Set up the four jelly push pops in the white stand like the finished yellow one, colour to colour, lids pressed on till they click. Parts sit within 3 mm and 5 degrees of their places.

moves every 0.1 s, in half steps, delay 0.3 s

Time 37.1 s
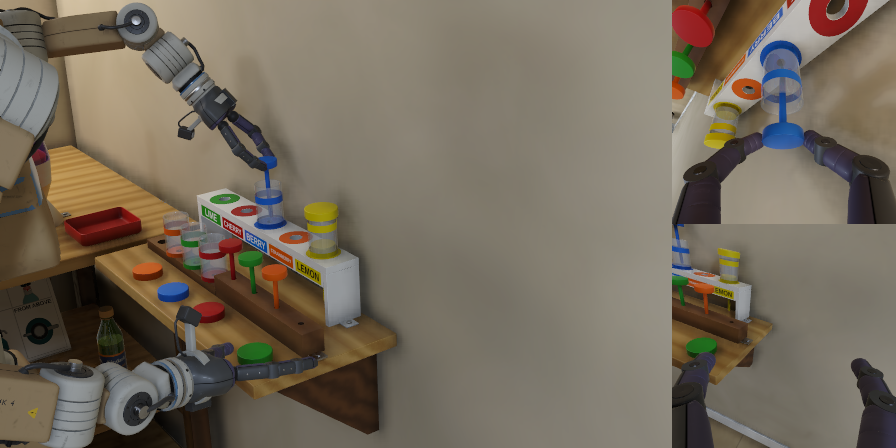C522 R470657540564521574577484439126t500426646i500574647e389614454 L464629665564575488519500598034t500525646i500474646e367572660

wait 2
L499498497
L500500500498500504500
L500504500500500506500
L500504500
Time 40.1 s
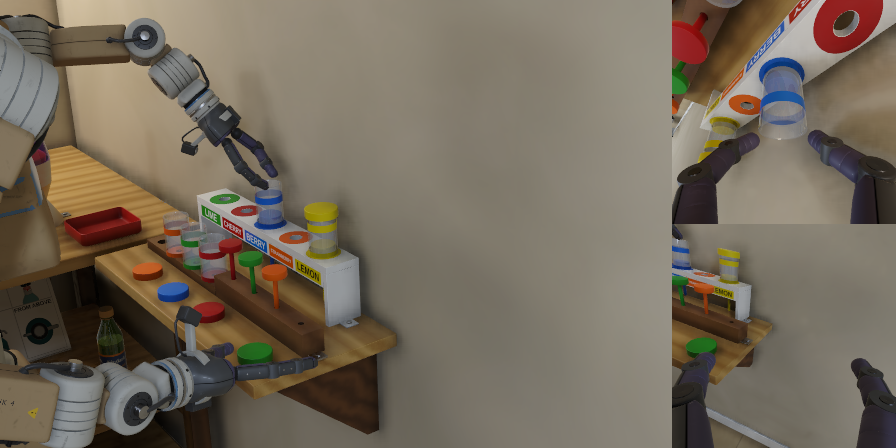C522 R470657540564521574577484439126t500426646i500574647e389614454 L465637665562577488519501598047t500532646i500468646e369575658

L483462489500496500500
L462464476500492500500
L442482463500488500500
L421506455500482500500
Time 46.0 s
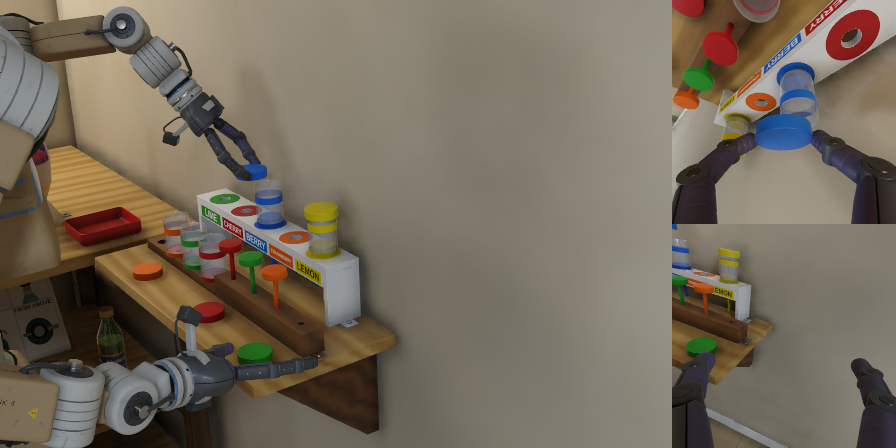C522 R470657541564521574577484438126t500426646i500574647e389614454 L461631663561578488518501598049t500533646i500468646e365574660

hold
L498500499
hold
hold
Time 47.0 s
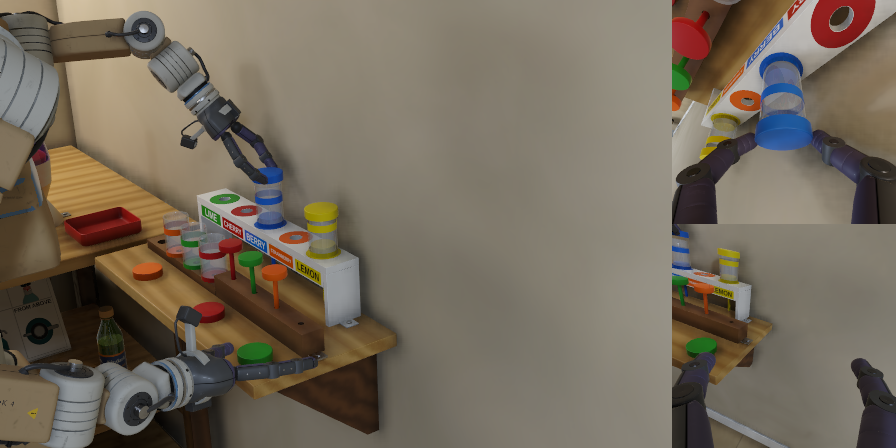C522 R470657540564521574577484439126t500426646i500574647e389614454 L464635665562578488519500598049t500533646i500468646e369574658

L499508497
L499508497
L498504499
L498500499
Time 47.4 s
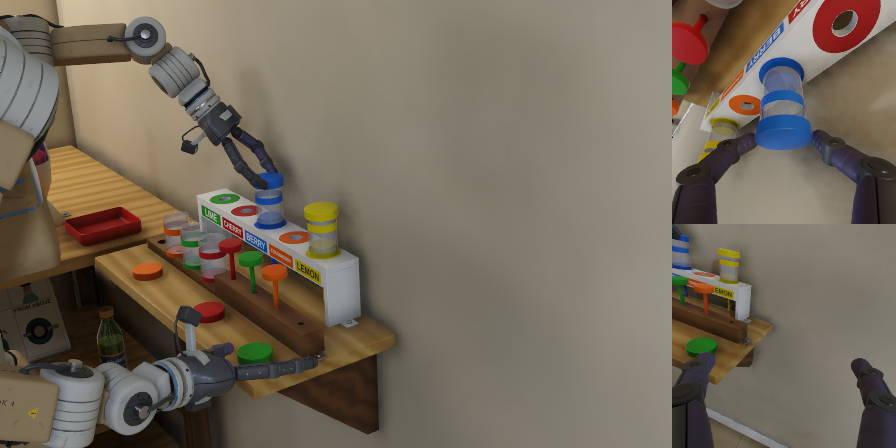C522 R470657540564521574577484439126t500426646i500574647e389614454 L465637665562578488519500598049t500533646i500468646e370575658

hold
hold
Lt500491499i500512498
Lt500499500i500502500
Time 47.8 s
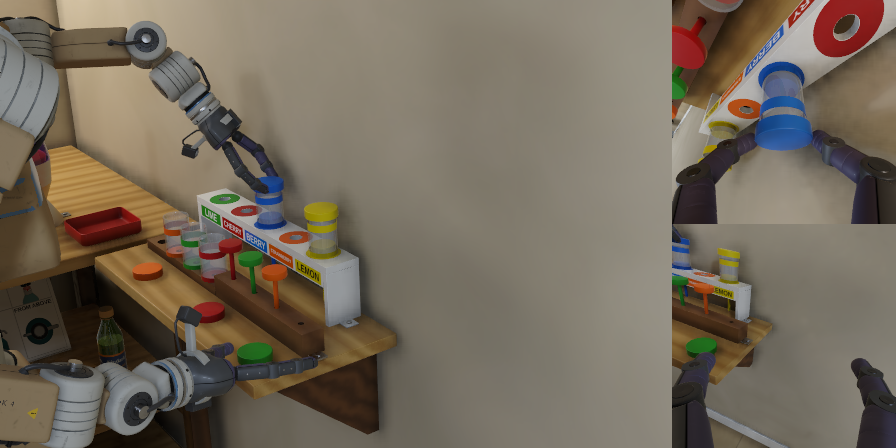C522 R470657540564521574577484439126t500426646i500574647e389614454 L464638665562578488519500598052t500534646i500466646e370576658

Lt500502500i500498500
Lt500504500i500496500
Lt500504500i500496500
hold
Lt500502500
hold
L499492497i500499500
L499480497
L497472497
L493476495
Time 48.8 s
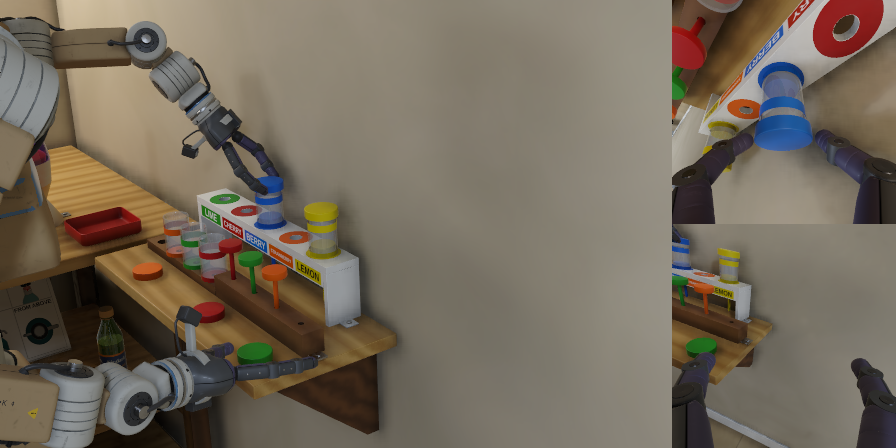C522 R470657540564521574577484439126t500426646i500574647e389614454 L464638665562578488519500598059t500538646i500462646e370575658

L493486497
hold
L497496497
hold
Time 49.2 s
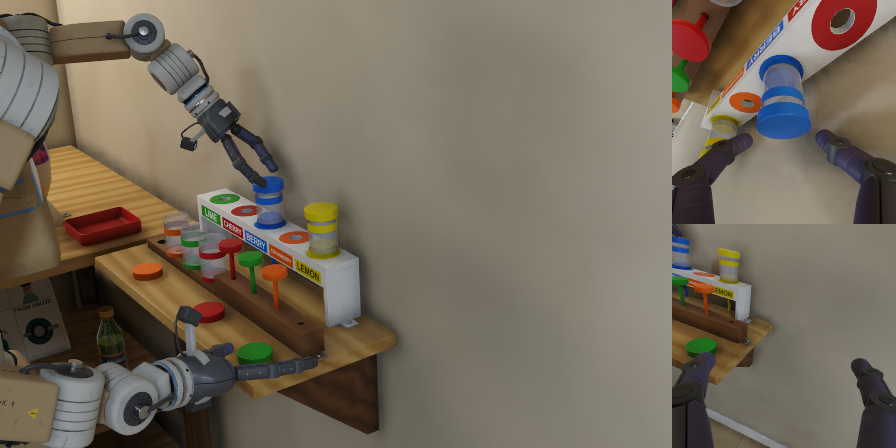C522 R470657540564521574577484439126t500426646i500574647e389614454 L464634665562578489519500598060t500539646i500462646e369574659

hold
Lt500490500i500509500
Lt500488500i500512500
Lt500488500i500512500
Lt500488500i500512500
Lt500492500i500512500
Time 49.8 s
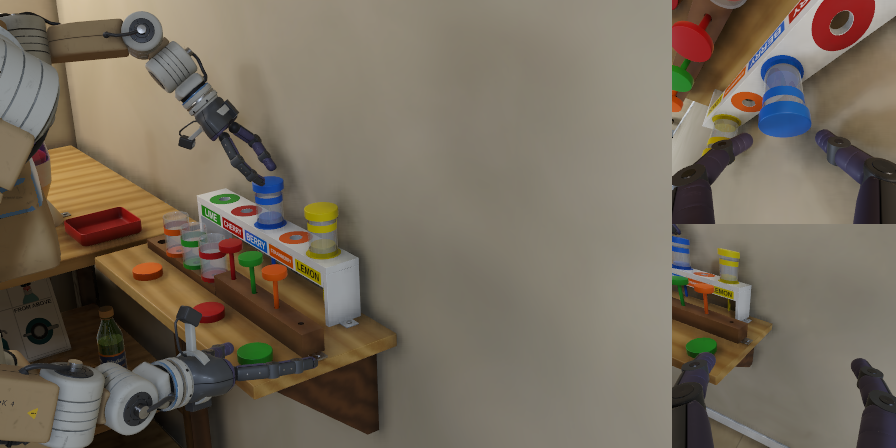C522 R470657540564521574577484439126t500426646i500574647e389614454 L464634665562578488519500598052t500534646i500465647e368574659

Lt500496499i500505499
Lt500497500i500502500
Lt500496499i500504499
Lt500492498i500511497
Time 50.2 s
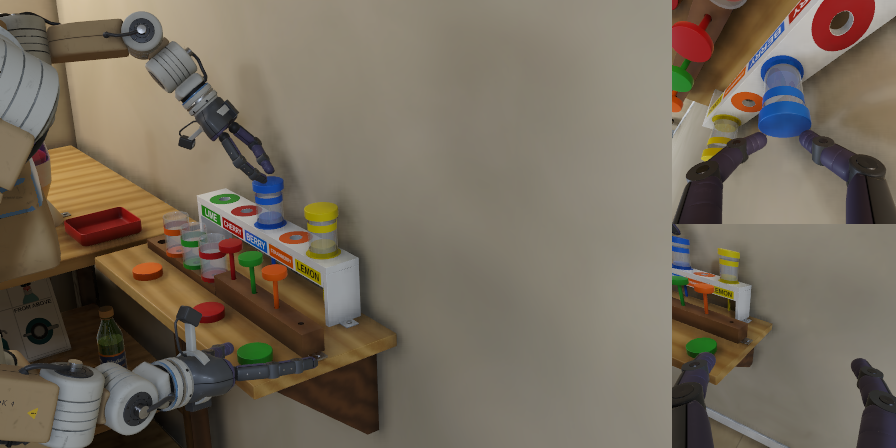C522 R470657540564521574577484439126t500426646i500574647e389614454 L464634665562578488519500598025t500521646i500479647e368574659

Lt500499500i500501500
Lt500496499i500506498
Lt500503501i500496502
L499498497t500502501
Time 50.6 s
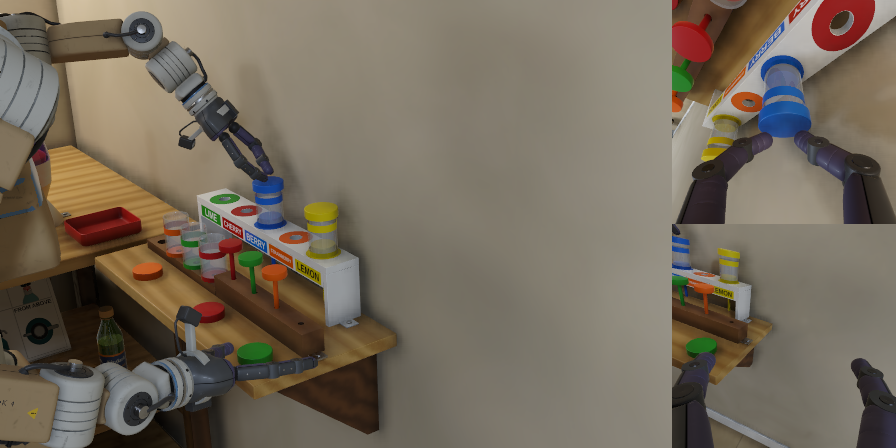C522 R470657540564521574577484439126t500426646i500574647e389614454 L464634665562578488519500598013t500515645i500486645e368574659

L499502497i500497502
L500506496
L497512497
L497514497
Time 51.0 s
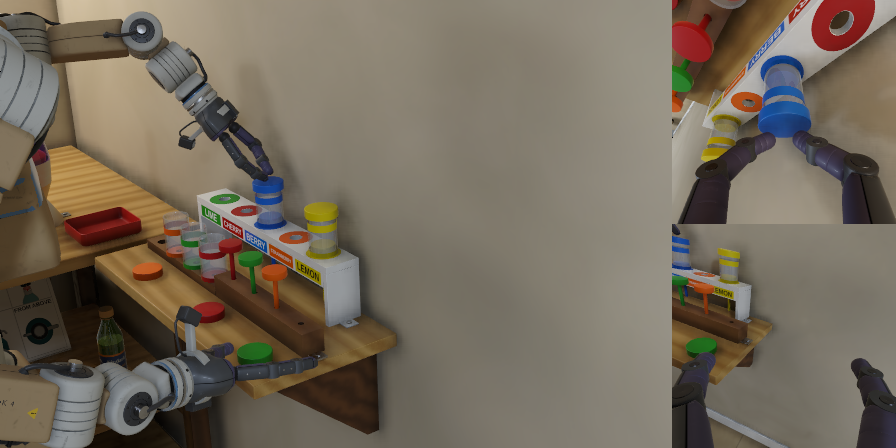C522 R470657540564521574577484439126t500426646i500574647e389614454 L464635665562578488519500598017t500517646i500483646e368574659

L494520498
L494524498
L494526498
L494526498
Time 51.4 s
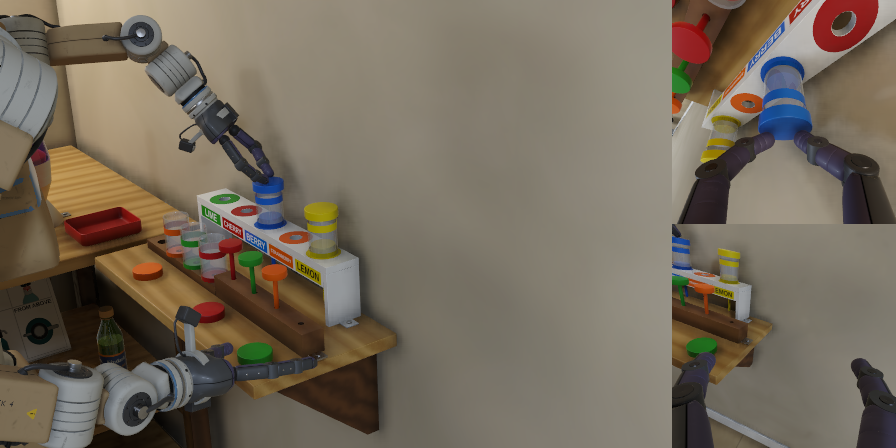C522 R470656540564521574577484439126t500426646i500574647e389614454 L464635665563577489519499598018t500518646i500483646e368575659

Li500499501
Lt500496499i500507498
Lt500491497i500514495
Lt500487495i500519493
L495512496t500490496i500514494
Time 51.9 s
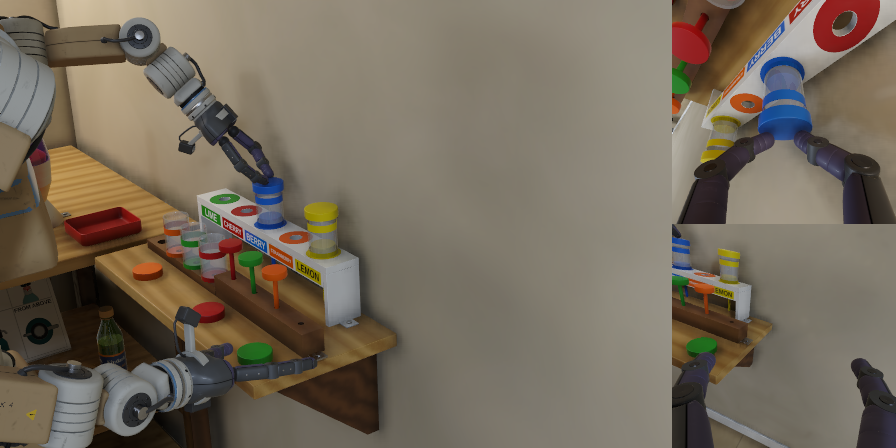C522 R470657540564521574577484439126t500426646i500574647e390614454 L464636665563576489519499598018t500517646i500483646e368575659

L495476491498502506500t500504501i500494501
L494444489t500520503i500474505
L496422494t500527504i500467506
L485438494t500522502i500473504
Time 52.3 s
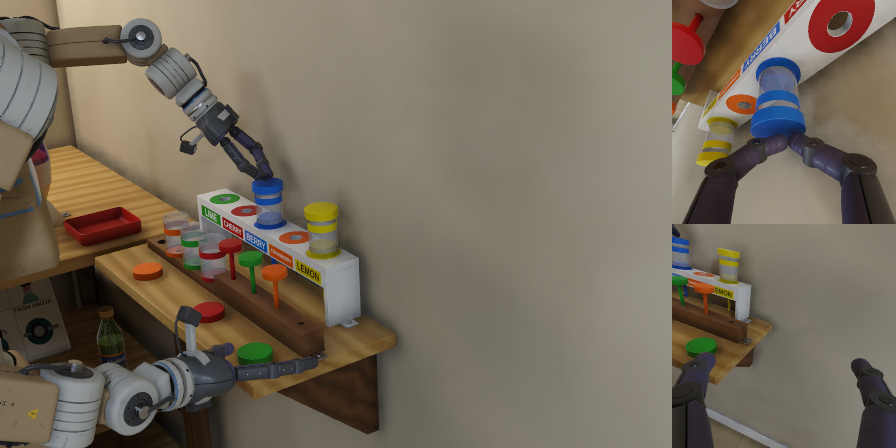C522 R470657541563521574577484439126t500426646i500574647e390614454 L464636666562577489519499598000t500511643i500497641e368575659

L473464491
L461490488
L450520486
L440544484498500499500
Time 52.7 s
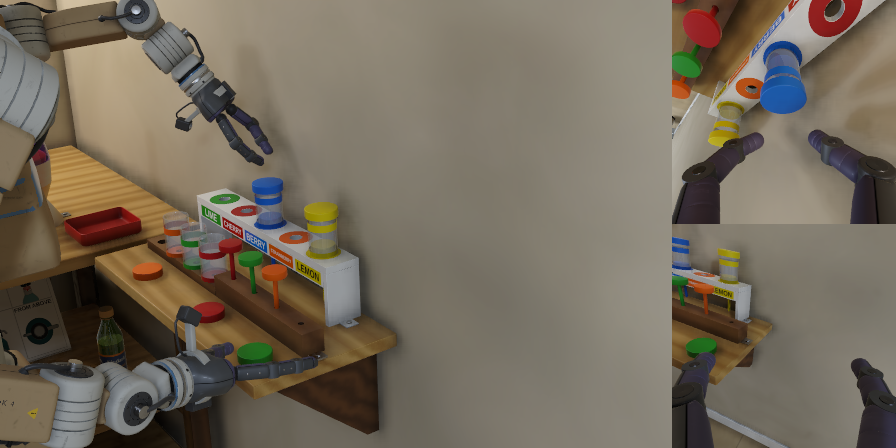C522 R470657540564521574577484439126t500426646i500574647e389614454 L462624665562578489519499598053t500536646i500467647e365570662

L436560482499500497500
L437574480
L442582483
L451588487
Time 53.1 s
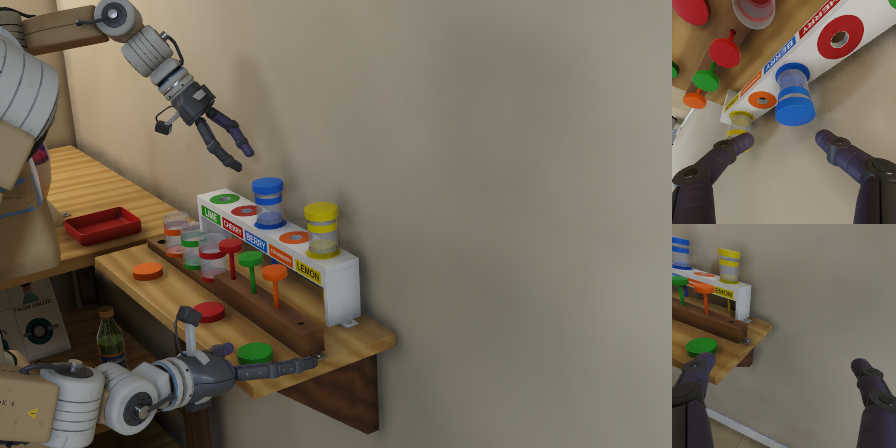C522 R470657540563521574577484439126t500426646i500574647e389614454 L451630662562578488519500598059t500538646i500463647e352576663

L465586490499500497500
L478584491
L491568496
L497552497
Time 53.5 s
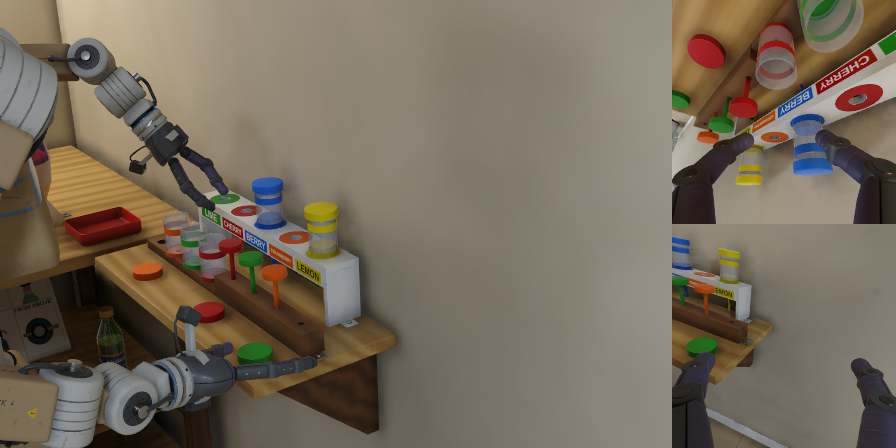C522 R470656540563521574577484439126t500426646i500574647e389614454 L440647659562577488519500598059t500538646i500463647e343584661

L499532497
L499516497
L499506497
hold
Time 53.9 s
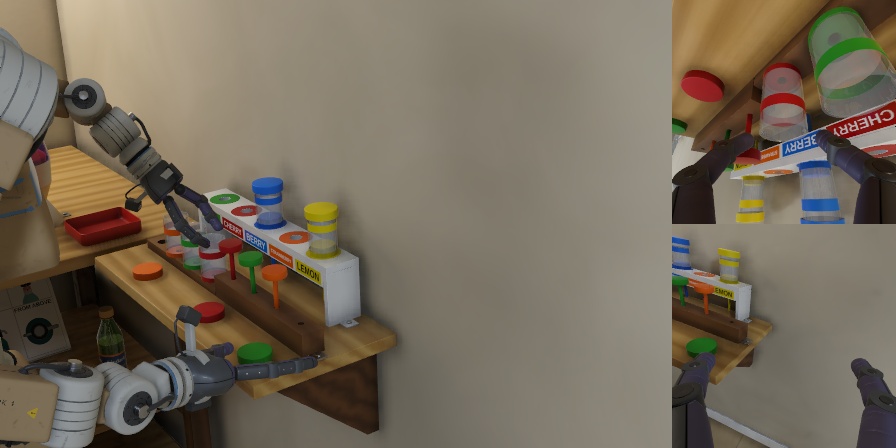C522 R470657541563521574577484439126t500426646i500574647e389614454 L438661659563577488519500598059t500538646i500463647e343589658

hold
hold
Lt500495500i500505500
hold
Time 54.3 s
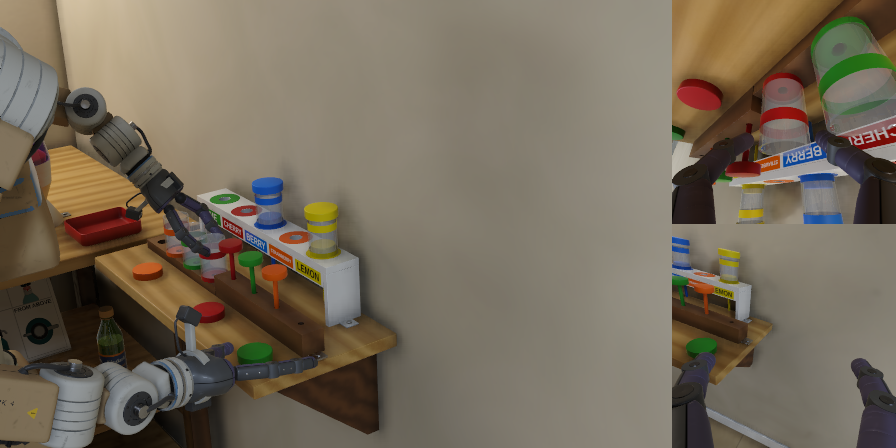C522 R470657541564521574577484439126t500426646i500574647e389614454 L438663659563577488519500598059t500538646i500463647e343590658

Lt500495500i500505500
Lt500495500i500505500
Lt500495500i500505500
Lt500495500i500506500
Lt500499499i500503499
Lt500494498i500510497
Lt500489497i500517495
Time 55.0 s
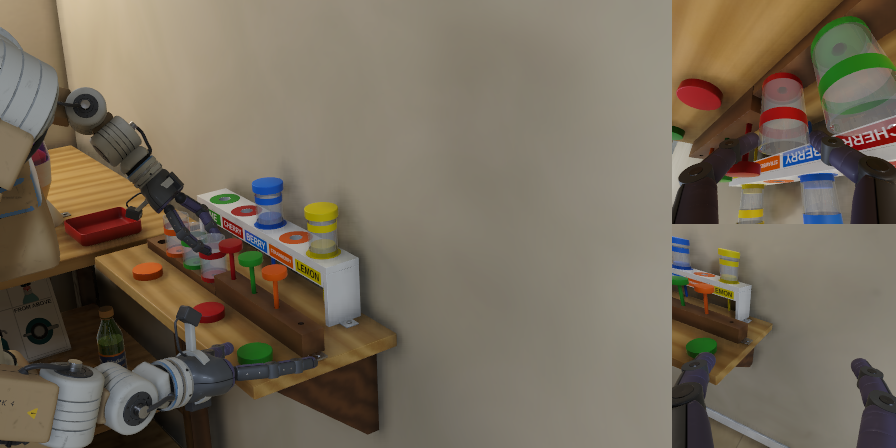C522 R470657541564521574577484439126t500426646i500574647e389614454 L438663659563577488519500598045t500531646i500469647e343590658

Lt500487497i500518495
L499488497t500487497
L499470497i500518495
L500448500e496472516
L503426503
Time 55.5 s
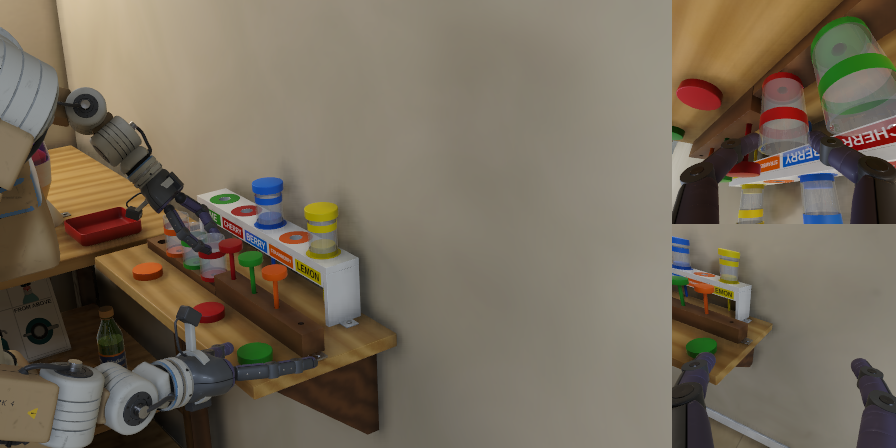C522 R470657541564521574577484439126t500426646i500574647e389614454 L438663659563577488519500598042t500530646i500471646e343589658

L508412512
L516408524
L524408540
L534422555
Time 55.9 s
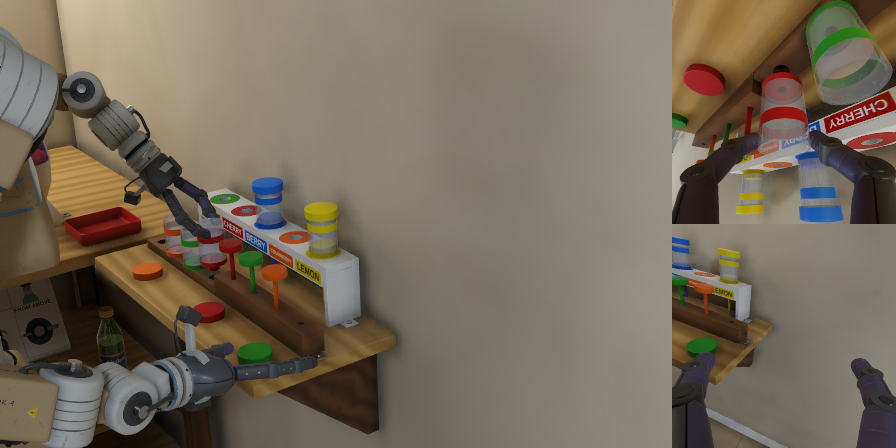C522 R470657541564521574577484439126t500426646i500574647e389614454 L439651660563577488518500598042t500530646i500471646e342583662

L540438566
L541458569
L536478560
L528498548502500501500
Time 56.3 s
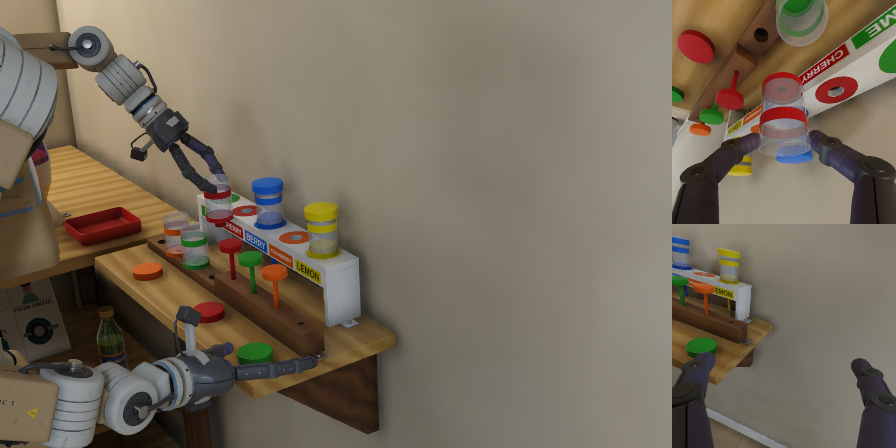C522 R470657541564521574577484438126t500426646i500574647e390614454 L444635670563576488519500598042t500530646i500471646e350574664

L518514531
L509520515
L501516503
L499508497
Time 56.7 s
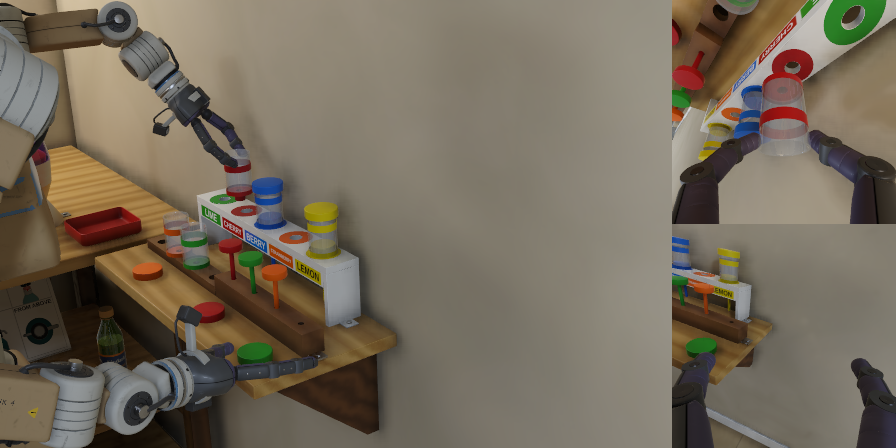C522 R470657541564521574577484438126t500426646i500574647e389614454 L451632682563577487519501598042t500530646i500471646e362570663

hold
hold
hold
hold
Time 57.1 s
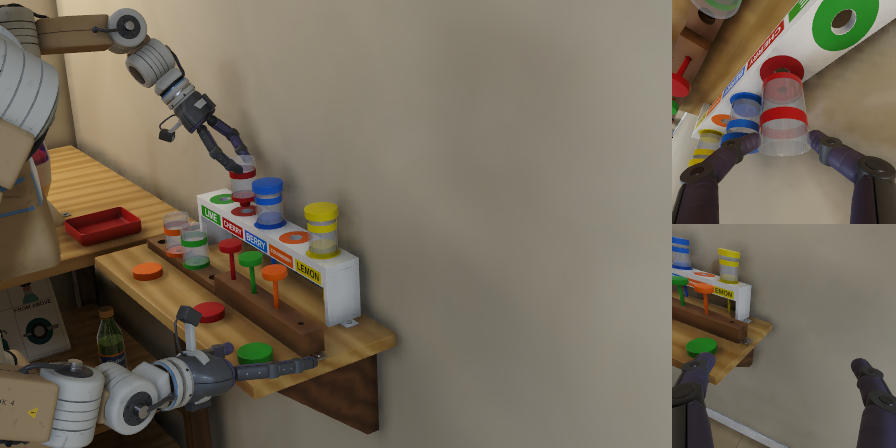C522 R470657541564521574577484439126t500426646i500574647e389614454 L452635683563577488519500598042t500530646i500471646e364571662

L502498496
L502502496
L502504496
L500508496
L498508495
L497508497
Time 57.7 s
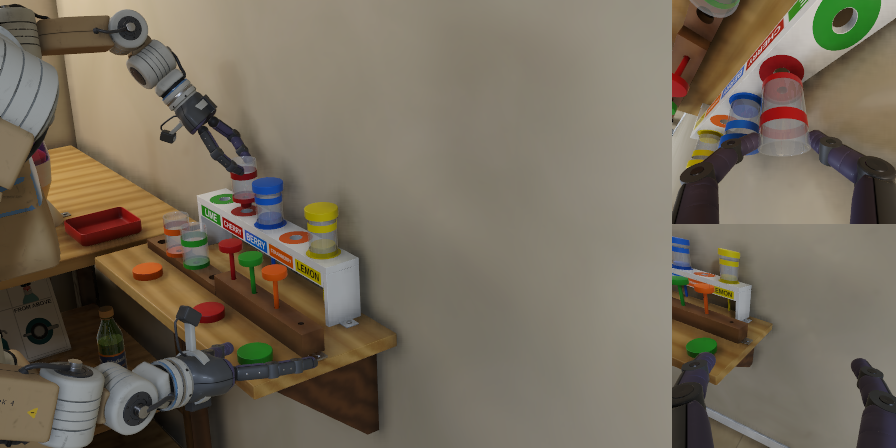C522 R470657541564521574577484439126t500426646i500574647e389614454 L453636683563577488519500598042t500530646i500471646e364571661

L499508497
L499508497
L499508497
L500508496
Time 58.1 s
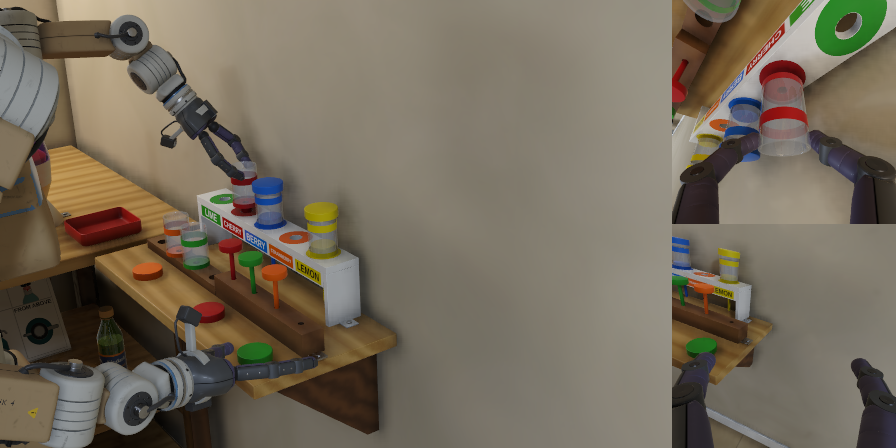C522 R470657541564521574577484439126t500426646i500574647e389614454 L453639683563577488519500598042t500530646i500471646e365572661

L500506496
L499502497
hold
hold
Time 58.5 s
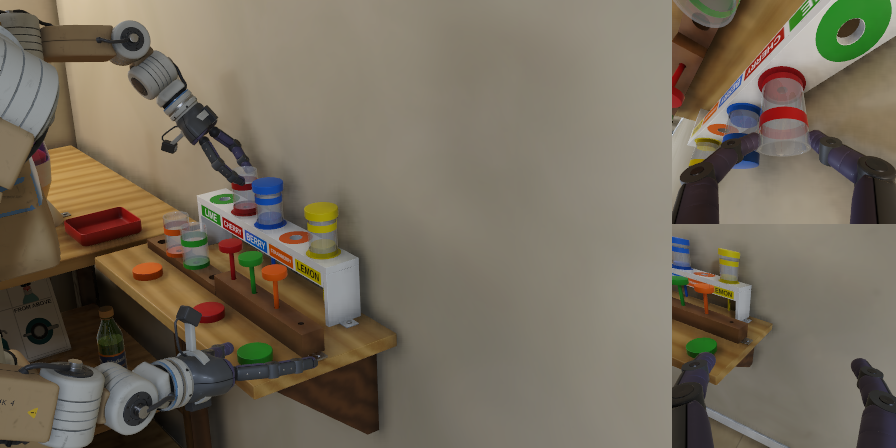C522 R470657541564521574577484439126t500426646i500574647e389614454 L453641683563577488519500598042t500530646i500471646e365573660

Lt500491498i500513497
Lt500497500i500504500
Lt500501500i500499500
Lt500504500i500497500
Lt500504500i500496500
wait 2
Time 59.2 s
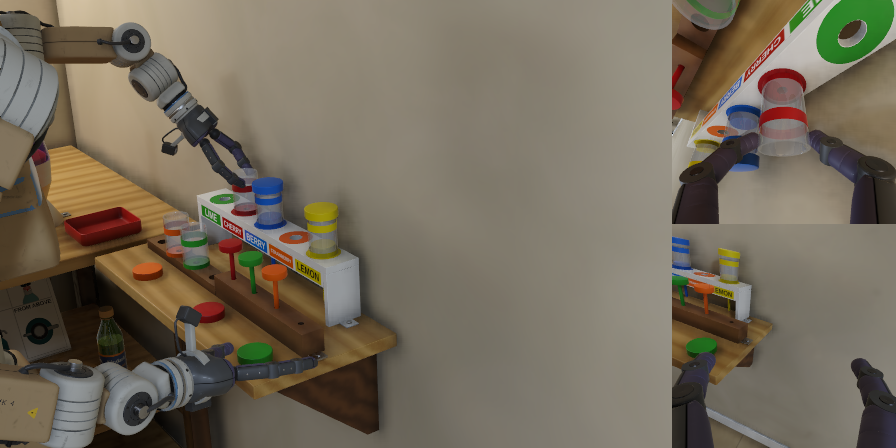C522 R470657540564521574577484439126t500426646i500574647e389614454 L453641683563577488519500598046t500532646i500469647e366573660

Lt500501500i500498500
L497492497
L497474497t500501500
L498454495
L496438488
L494436478
